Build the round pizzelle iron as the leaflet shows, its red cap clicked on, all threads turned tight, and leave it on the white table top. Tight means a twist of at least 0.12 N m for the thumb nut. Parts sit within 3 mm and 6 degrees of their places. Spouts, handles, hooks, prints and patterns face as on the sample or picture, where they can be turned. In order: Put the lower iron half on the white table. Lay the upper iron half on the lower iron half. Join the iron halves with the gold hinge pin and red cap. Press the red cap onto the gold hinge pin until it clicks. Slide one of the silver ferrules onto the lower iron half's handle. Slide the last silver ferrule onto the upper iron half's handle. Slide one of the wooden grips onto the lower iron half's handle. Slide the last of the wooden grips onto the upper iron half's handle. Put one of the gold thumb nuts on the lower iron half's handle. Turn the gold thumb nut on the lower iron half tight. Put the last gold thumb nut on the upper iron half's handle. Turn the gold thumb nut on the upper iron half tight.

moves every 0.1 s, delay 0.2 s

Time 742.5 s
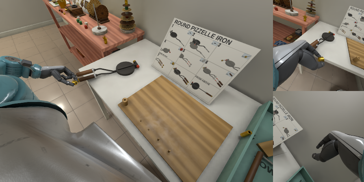C552 R631558303521587545536450579012t515528624i515567626m506544574e603583217 L418607349574562472483477404008t515469624i515437626m506455563e377535279 E538552

L470499515488472496500t501489497i502511497e499507489
L472501515488472496500t501492498i501508498e500503492
L486509515491478497500e500505501
L502519513494487498500e501509507
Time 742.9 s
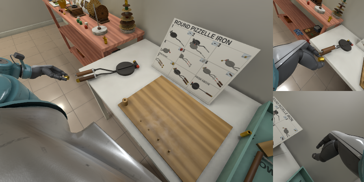C552 R631558303521587545536450579012t515528624i515567626m506544574e603583217 L405606356584554495520460411008t515469624i515437626m506455563e377539273 E538552

L511520510497494499500t501491497i502510497e501511511
L511513507t500492498i501509498e501508507
L508504504t501491497i502510497e501504503
Lt500492498i501509498e500501501
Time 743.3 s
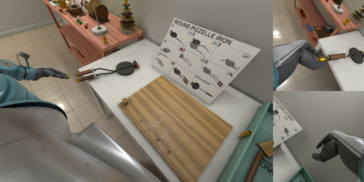C553 R631558303521587545536450579012t515528624i515567626m506544574e603583217 L404612362586551508537450422008t515469624i515437626m506455563e377543274 E538552

Re500500500
Lt501492498
hold
hold
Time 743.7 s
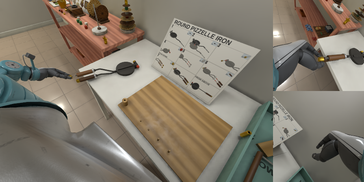C552 R631558303521587545536450579012t515528624i515567626m506544574e603584217 L406613363585551509538450422008t515469624i515437626m506455563e377544275 E538552

hold
L502501501
L504502504
L506502506
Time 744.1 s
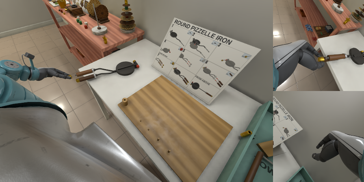C552 R631558303521587545536450579012t515528624i515567626m506544574e603583217 L406613363585551509538451422008t515469624i515437626m506455563e377544275 E538552

L506501506
L505501505501500500500
L505501503
L505500502
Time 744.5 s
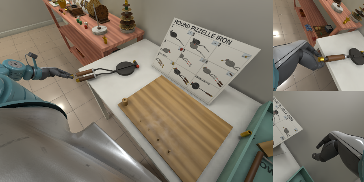C552 R631558303521587545536450579012t515528624i515567626m506544574e603583217 L408614365586551509537450422008t515469624i515437626m506455563e377544277 E538552

L504500502
L504500502
L505500502
L505500502
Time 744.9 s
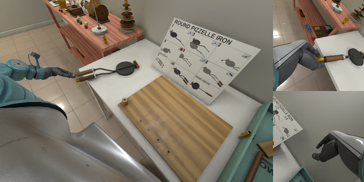C552 R631558303521587545536450579012t515528624i515567626m506544574e603583217 L410614366586551509537451421008t515469624i515437626m506455563e377544278 E538552

L505501502t500491498i502510497
Lt500489497i502511496
Lt501488497i502513496
Lt501485496i502514496
